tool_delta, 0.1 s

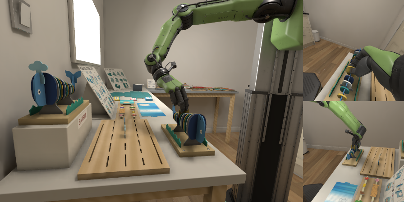R 122 130 592, 40 91 -2, 21 -12 -97, 0, tips 15 42 124, 21 56 125, 3 55 124, -10 40 66. Base. Camera 250, 1 18 98, 100 -3 0

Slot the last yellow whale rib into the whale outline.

R500500500t500509497i500495498m500496498r500500500 B500500500
